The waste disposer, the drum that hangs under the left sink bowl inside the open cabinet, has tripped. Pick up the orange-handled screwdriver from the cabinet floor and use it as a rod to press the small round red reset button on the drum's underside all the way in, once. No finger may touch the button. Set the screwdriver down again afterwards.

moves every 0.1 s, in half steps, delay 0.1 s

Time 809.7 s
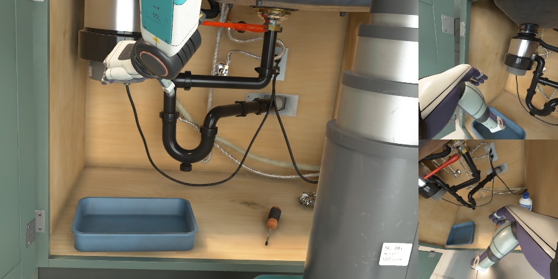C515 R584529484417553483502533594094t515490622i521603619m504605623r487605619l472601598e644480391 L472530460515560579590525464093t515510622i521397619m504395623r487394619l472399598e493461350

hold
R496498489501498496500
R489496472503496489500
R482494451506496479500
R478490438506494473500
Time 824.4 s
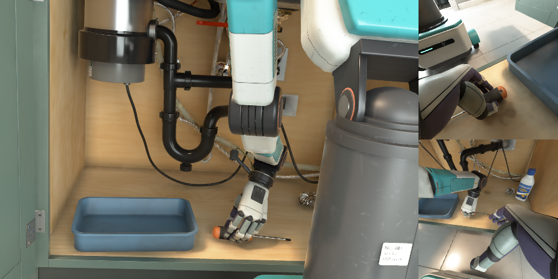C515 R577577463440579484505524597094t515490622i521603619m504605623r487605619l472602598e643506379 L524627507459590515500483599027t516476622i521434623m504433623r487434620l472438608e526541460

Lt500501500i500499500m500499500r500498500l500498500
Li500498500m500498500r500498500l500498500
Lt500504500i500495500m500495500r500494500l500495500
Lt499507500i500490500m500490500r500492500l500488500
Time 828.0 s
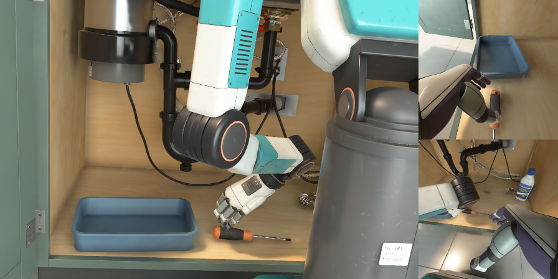C515 R577577463440579484504524597094t515490622i521603619m504605623r487605619l472602598e643506379 L524612504492582557589480541061t515491622i521415623m504414623r488414620l473413605e504546427

L495502497504536507500e451492492
L495500497504536507500
L494500500502536508500
L494500500503536510500
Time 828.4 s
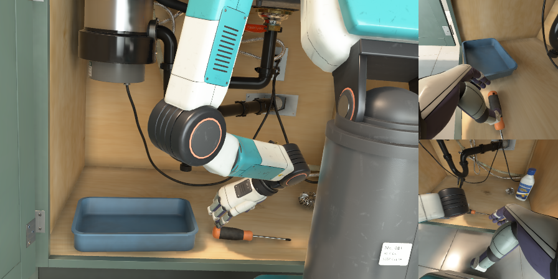C515 R577577462440579484505524597094t515490622i521603619m504605623r487605619l472602598e643506379 L523612503503580560598485515061t515491622i521415623m504414623r488414620l473413605e493544425

L494500502503536510500
L496500499502536508500
L494500502502536508500e454484508
L496500501501536510500
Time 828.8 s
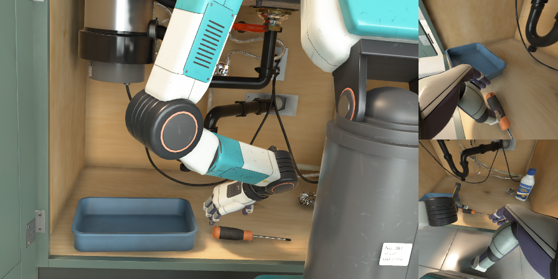C515 R576577462440579484504524597094t515490622i521603619m504605623r487605619l472602598e643506379 L522612503514580559599491487061t515491622i521415623m504414623r488414620l473413605e484541424

L497500503501536510500
L496500501501534510500
L497498503501534510500
L499498503501536510500
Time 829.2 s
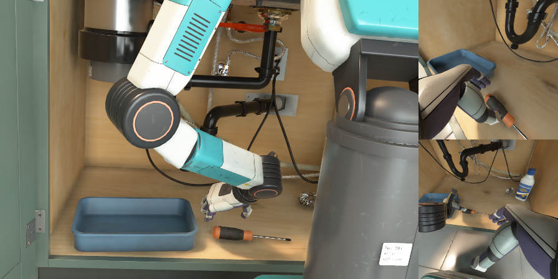C515 R577577462440579484505524597094t515490622i521603619m504605623r487605619l472602598e643506379 L522612503523581554592499462061t515491622i521415623m504414623r488414620l473413605e476538426

L497500503499536511500
L496500501499534511500
L497498503499534511500e464480520
L499498504497536511500
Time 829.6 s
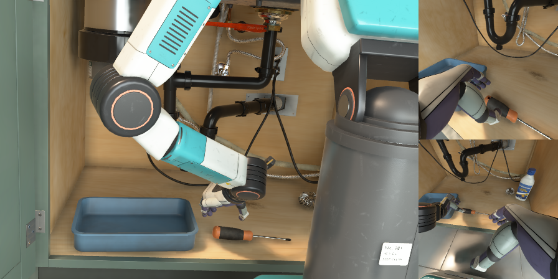C515 R577577462440579484505524597094t515490622i521603619m504605623r487605619l472602598e643506379 L522612504530583547579506438061t515491622i521415623m504414623r488414620l473413605e468534428

L499500504495536512500
L501500504495534512500
L502498506495534512500
L504498505495534510500
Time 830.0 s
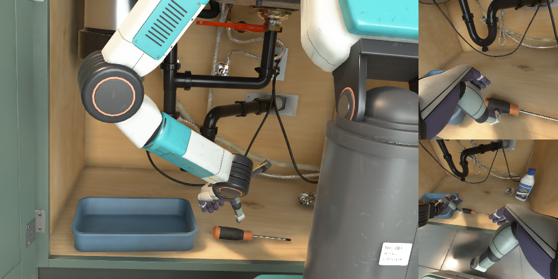C515 R577577462440579484505524597094t515490622i521603619m504605623r487605619l472602598e643506379 L522612504534587536559511420061t515491622i521415623m504414623r488414620l473413605e461530432

L502500506493534511500
L504500505493536511500
R500498500 L504502507493534511500
L505504509489534512500e482480543
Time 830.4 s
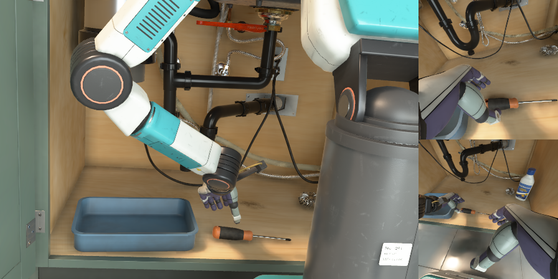C515 R577577462440579484505524597094t515490622i521603619m504605623r487605619l472602598e643505379 L523613505534591523535511407061t515491622i521415623m504414623r488414620l473413605e456526438

L505506509488532510500e483478554
L505506509488530508500
R500500500 L504508505488526508500
L504506505492520507500
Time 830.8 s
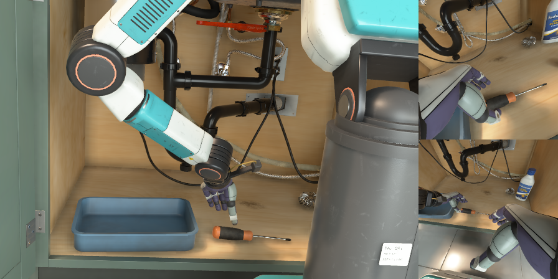C515 R577577462440579484504524597094t515490622i521603619m504605623r487605619l472602598e643506379 L524614506531595508511505401061t515491622i521415623m504414623r488414620l473413605e453522448

L503502503495512504500
L503500501
hold
hold
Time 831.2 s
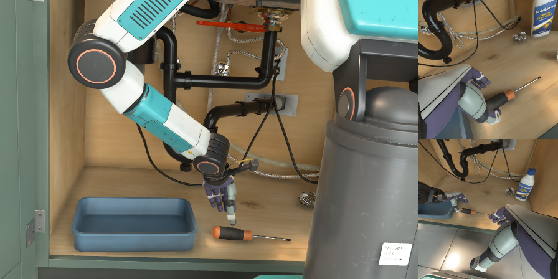C515 R577577463440579484505524597094t515490622i521603619m504605623r487605619l472602598e643506379 L524615507528596500500500400061t515491622i521415623m504414623r488414620l473413605e453520452

hold
L504522505500494500500t500498500i500504500m500503500r500502500l500503501
L507546510500490500500t500496500i500505500m500505500r500504500l500504501
L511554507500490500500m500505500l500504501
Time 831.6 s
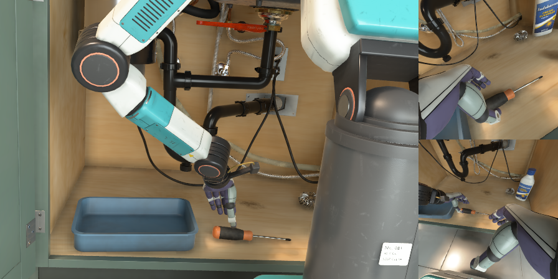C515 R577577462440579484505524597094t515490622i521603619m504605623r487605619l472602598e643506379 L525619508528596501503500400059t515490622i521416623m504415623r488414620l473414605e454521452

L512550505t500497500m500504500r500504500l500503501
L509542503t500498500
L508534499t500501500i500502500
L504520499t500494499i499505500m500503499
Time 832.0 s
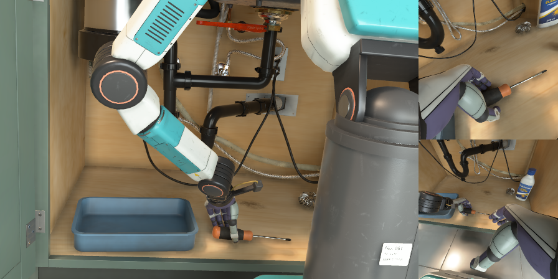C515 R577577462440579484504524597094t515490622i521603619m504605623r487605619l472602598e643506379 L527629509528596502507500400051t515486622i521419623m504420623r488419620l472418606e462528452

L505512496498500501500t500499500i499500500m500499500
Lt500496500i500502500m500501500
Lt500502500i500498500m500499500
Lt500501500i500502500m500501500r500501501l500502500
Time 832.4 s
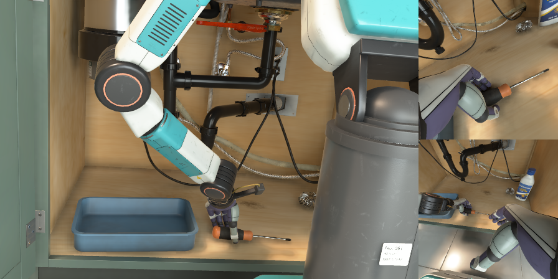C515 R577577462440579484505524597094t515490622i521603619m504605623r487605619l472602598e643506379 L527629509526597504507502400046t515483622i521422623m504421623r488421619l472418606e464529451

L505504496t500498500i500505500m500504500r500504501l500505501
L504498499t500493500i500509500m500508500r500508501l500508501
Lt500490500i500510500m500510500r500511500l500508501
L499500498t499491500i500505500m500510500r500511500l500509501
Lt500491500i500505500m500504500r500506499l500507500
